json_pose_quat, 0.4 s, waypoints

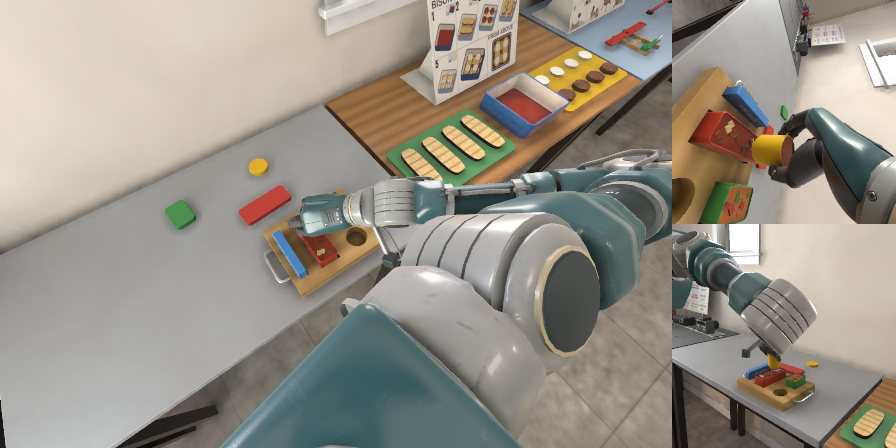R 350 -227 138, 60 -19 -78, 38 92 7, 44, tips 15 16 124, 24 76 126, 6 74 125, -10 42 56, -22 41 52. Base. Camera 97 -50 687, 33 -33 -88, -70 -71 0
{"arm": {"position": [0.350, -0.227, 0.138], "rotation": [0.334, 0.195, 0.922, -0.031], "gripper": 0.044, "thumb": [0.015, 0.016, 0.124], "index": [0.024, 0.076, 0.126], "middle": [0.006, 0.074, 0.125], "ring": [-0.010, 0.042, 0.056], "little": [-0.022, 0.041, 0.052]}, "base": [0.000, 0.000, 0.000]}

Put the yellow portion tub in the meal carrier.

{"arm": {"position": [0.281, -0.299, 0.103], "rotation": [0.346, 0.209, 0.914, -0.042], "gripper": 0.029, "thumb": [0.017, 0.043, 0.118], "index": [0.023, 0.061, 0.123], "middle": [0.006, 0.061, 0.121], "little": [-0.021, 0.041, 0.052]}}
